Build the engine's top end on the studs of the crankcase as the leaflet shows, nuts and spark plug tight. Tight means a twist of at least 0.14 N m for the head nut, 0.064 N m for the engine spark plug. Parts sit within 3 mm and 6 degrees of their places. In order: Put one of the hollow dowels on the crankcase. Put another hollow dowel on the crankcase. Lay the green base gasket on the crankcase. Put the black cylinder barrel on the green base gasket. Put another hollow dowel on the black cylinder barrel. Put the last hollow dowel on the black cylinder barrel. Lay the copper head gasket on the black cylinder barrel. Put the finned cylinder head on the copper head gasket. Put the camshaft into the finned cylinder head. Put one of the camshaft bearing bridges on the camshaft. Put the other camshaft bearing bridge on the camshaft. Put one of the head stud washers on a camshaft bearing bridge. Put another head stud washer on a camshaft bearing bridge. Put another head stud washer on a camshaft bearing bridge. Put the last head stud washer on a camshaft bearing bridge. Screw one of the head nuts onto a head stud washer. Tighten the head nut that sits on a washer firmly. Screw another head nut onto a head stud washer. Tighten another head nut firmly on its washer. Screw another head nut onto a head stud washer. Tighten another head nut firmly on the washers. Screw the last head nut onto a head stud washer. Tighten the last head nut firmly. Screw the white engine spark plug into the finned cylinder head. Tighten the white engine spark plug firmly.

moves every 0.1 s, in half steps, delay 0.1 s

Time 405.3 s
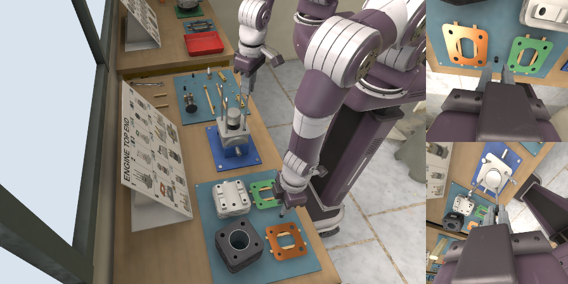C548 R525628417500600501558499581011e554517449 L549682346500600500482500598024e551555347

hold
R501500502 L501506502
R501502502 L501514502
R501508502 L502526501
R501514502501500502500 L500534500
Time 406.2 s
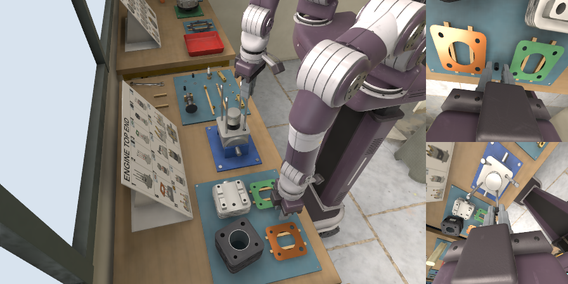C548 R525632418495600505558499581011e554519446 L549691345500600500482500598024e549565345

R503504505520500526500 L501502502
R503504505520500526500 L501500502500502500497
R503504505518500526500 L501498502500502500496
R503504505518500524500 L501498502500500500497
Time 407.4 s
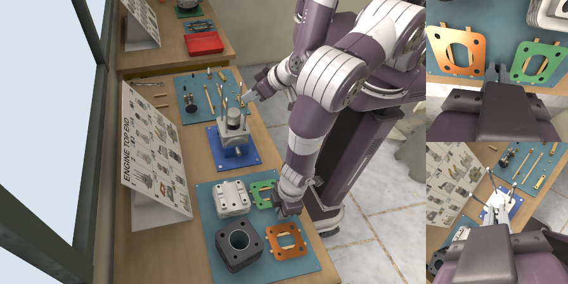C548 R524635418446575539558500581011e567532429 L549693345499600500483500598011e549566345

R505534505498500493500
R505542505497500495500
R503552505
R503558505
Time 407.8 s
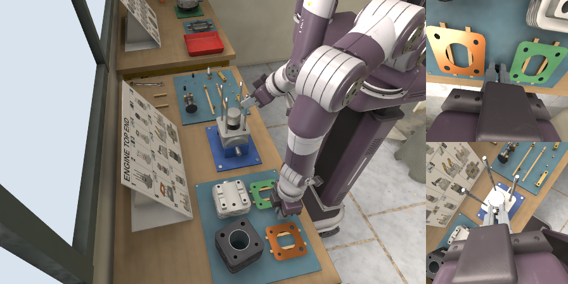C548 R524642418448577537558500582011e566537427 L549693345499600500483500598011e549566345

R505560505
R505560505
R505556505501500498500
R505550505
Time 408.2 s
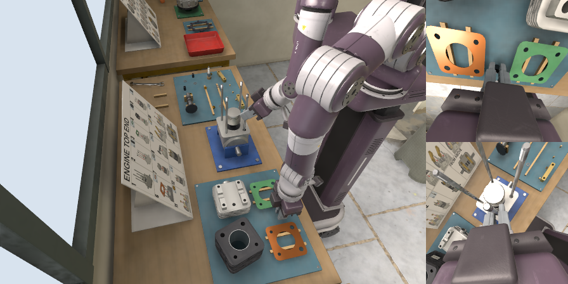C548 R524655418449577537558499581011e564547422 L549693345499600500482500598011e549566345

R505540505
R505532505
R505524505
R505518505
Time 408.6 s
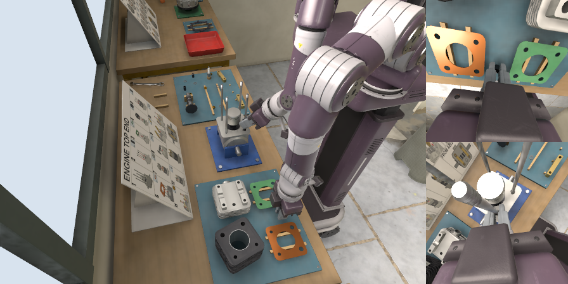C548 R524664418448577537558499582011e563555420 L549693345499600500483500598011e549566345

R505512505
R503508505
Re492498492
hold
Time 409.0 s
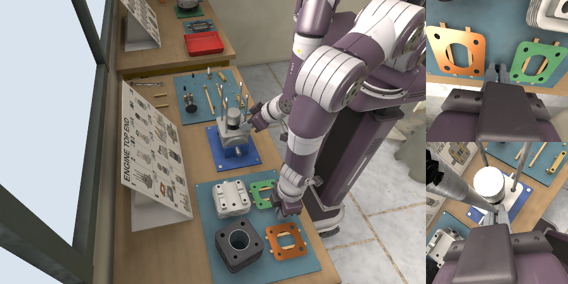C548 R524667418449577537558499582011e563558419 L549693345499600500483500598011e549566345

hold
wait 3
L501496504
hold
hold
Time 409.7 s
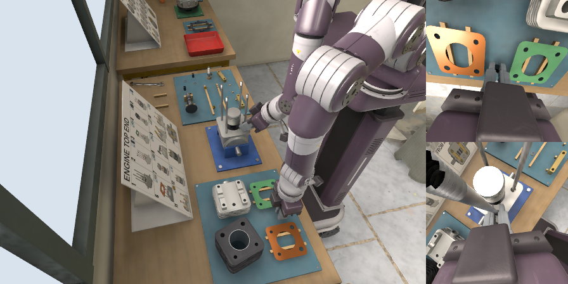C548 R524667418449577537558499581011e563558418 L549693346499600500482500598011e549566345

hold
R503498505500500500505
hold
R503498503
hold
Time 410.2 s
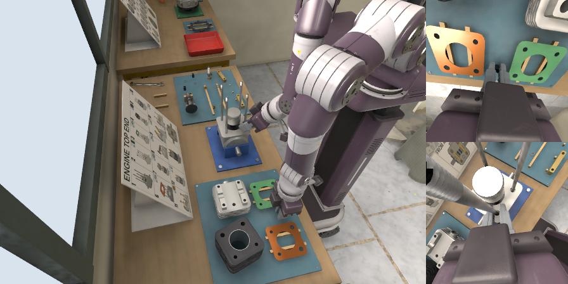C548 R524667418449577537558499582016e563557418 L549693346499600500483500598011e549566345

R504494499
R509488496498500499500
R515478492495500495500
R522470487494502486500
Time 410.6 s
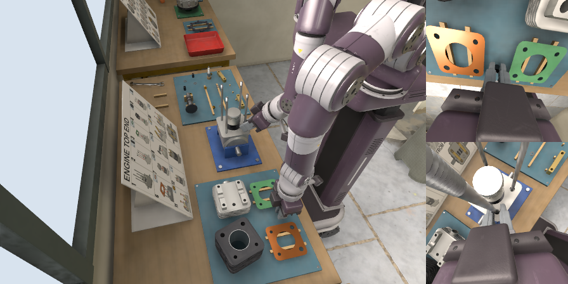C548 R525666418449578537558499582016e563556418 L549693346499600500483500598011e549566345

R529464485492504477504
R531458484490504468500
R529450485487504465500
R527440485484504467500
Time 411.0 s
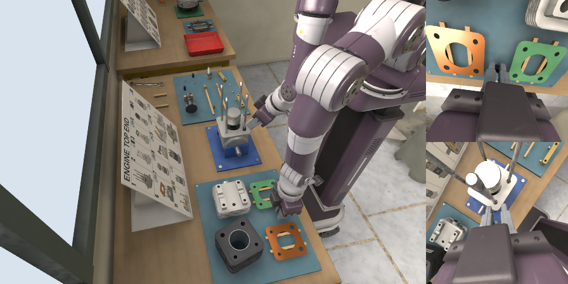C548 R531659414462587533559495581020e563546422 L549693346499600500483500598011e549566345

R522432487484500469500
R515428492483496471500
R508424494480492474500
R507424496478486475500
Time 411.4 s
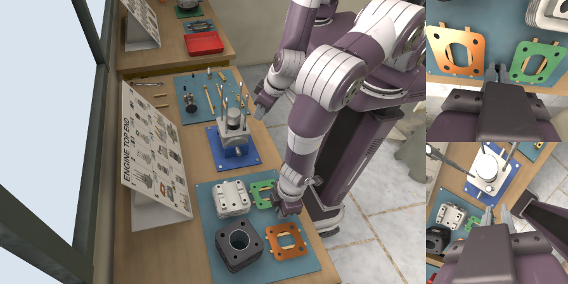C548 R535645411483596521557492582020e561530431 L549693346499600500483500598011e549566345

R505424497477482477500
R504426501479480480500
R499432512485478486500 L501492502
R490442528493476494500 L501480502
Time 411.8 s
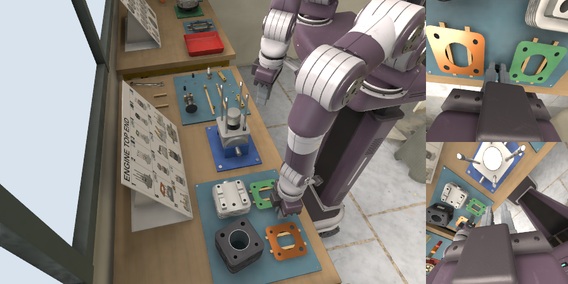C548 R536629410498600504545497589020e560517444 L549693346499600500483500598011e549566345

R480460551499474498500 L500462506
R472482571501472498500 L499440512
R467498584500472500500 L493424527500494500500
R465504592500474500500 L486418544500482500500
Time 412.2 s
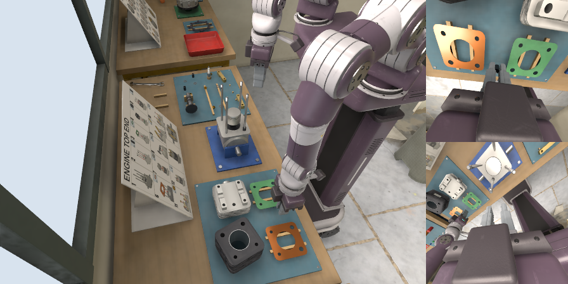C548 R532621419501600500527499596020e561511454 L549685347499600500482500598011e549558347

R462508595502474501500 L481418561500488500500
R462510595501472502500 L478420573501512498500
R464510596501472502500 L477422577501528498500
R464510596502474501500 L477424579500534500500
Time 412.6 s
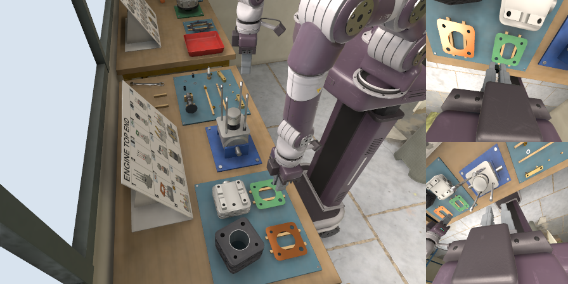C548 R524623439501600500507500600020e557509464 L545667359499600499479501598011e548541361

R464510596502474501500 L476424579500534500500
R462510595501472502500 L476424579501536498500
R462510595501472502500 L476424579501536498500
R462508595504474501500 L476424579500534500500
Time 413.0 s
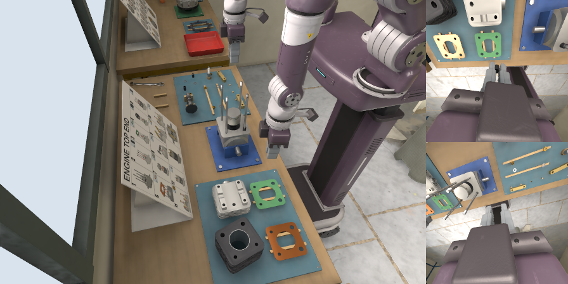C548 R516625459502600499486501599020e551510473 L539651376499600499505501600011e552525379

R462510593504474501500 L475426578502516501500
R463510591501472502500 L478432573502488499500
R466508586501472502500 L480438565502470499500
R471506575504474501500 L482444557502464499500
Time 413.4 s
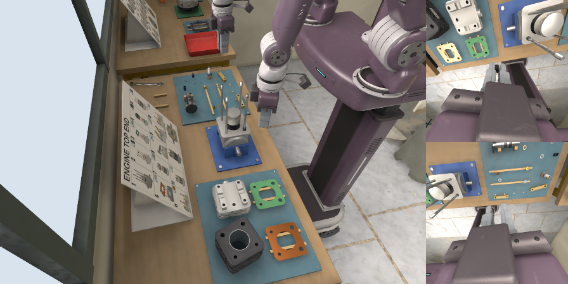C548 R507627478502600499466502594020e545512482 L534635392499600499514501599011e561514393

R478506556504476501500 L484452552502462499500
R486504538501478502500 L485458548502462501500
R492500521501484502500 L484464550502462501500
R498498508 L486468552502462501500
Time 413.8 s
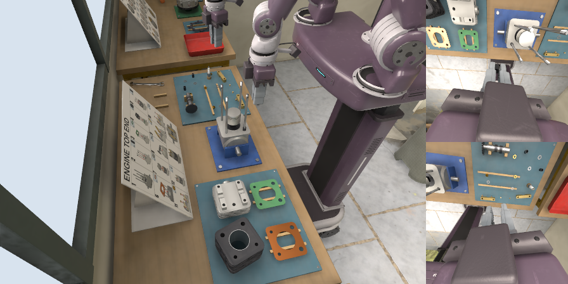C548 R502629491502600499450502586020e541515488 L530625404499600499487500599011e568509399

R502498501502498501500 L483474555502462501500
L482484557500462500500
L482494557500462500500
L482498559502462501500
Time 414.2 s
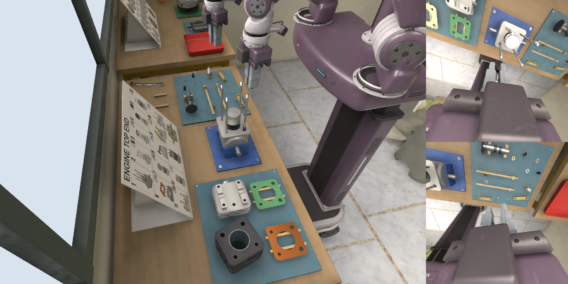C548 R502629492501600500447501585020e541515489 L526619416499600499459500591011e569508404

L483502555502462501500
L485508546502462501500
L488512536502462501500
L493516527502462501500
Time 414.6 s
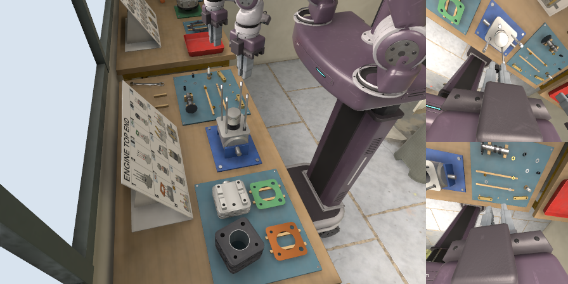C548 R502629492501600500447501585020e541515489 L522620427500600499435500576011e565511410

L497518518502462501500
L500518508502464501500
L501512502501472502500
L502506501499486502500
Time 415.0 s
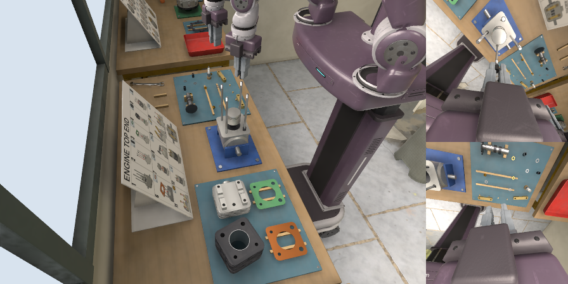C548 R502629492501600500447501585020e541515489 L521624432500600500416500555011e562514413

R502498499
hold
hold
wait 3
R504498495 L504498495
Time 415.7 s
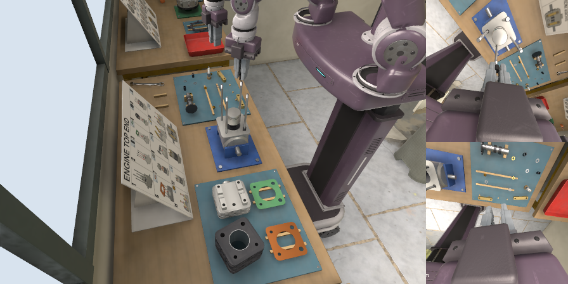C548 R502629492501600500447501585020e541515489 L521625432499600500413500550011e562515413

hold
hold
hold
L502500499
L502502499
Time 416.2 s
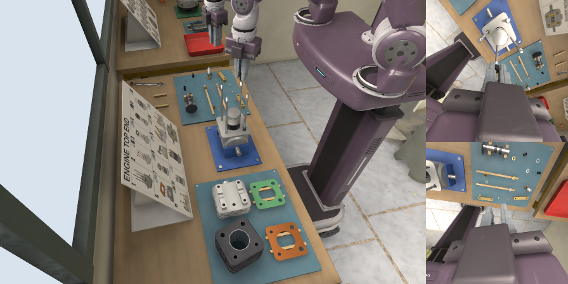C548 R502629492501600500447501585020e541515488 L521625431499600500413500550011e562515413

L505506497
L505508497502498501500
L504508499
L504506499
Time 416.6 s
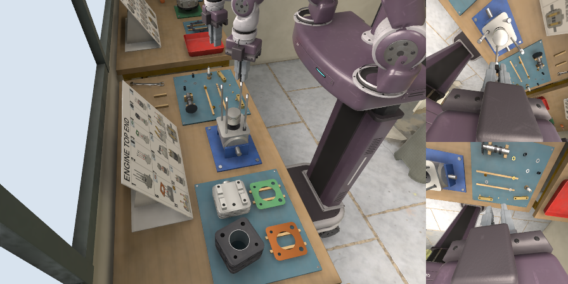C548 R502629492501600500447501585020e541515488 L521626431499600500413499549011e561515413

L502504499
hold
L502506499
hold
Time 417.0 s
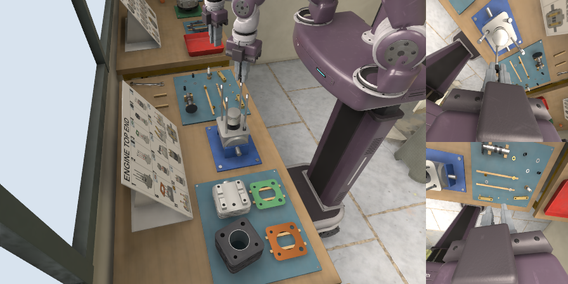C548 R502629492501600500447501585020e541515488 L521627431499600501413499549011e561516413

hold
L502502499
L502498499
L502492499
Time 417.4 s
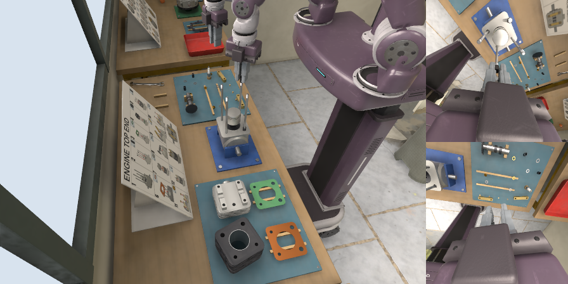C548 R502629492501600500447501585020e541515488 L521627431499600501413499549011e561516413

L502486499500500500500
L504484499
L504488499
hold
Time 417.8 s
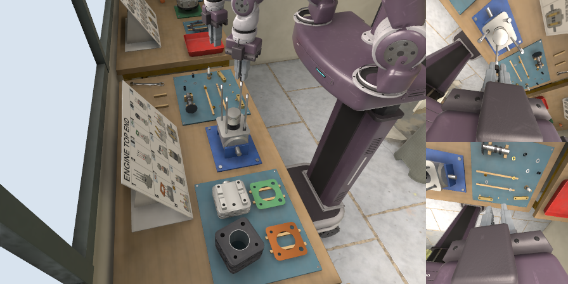C548 R502629492501600500447501585020e541515488 L521625431500600501413499549011e562515413

hold
L501502498
hold
L502502499
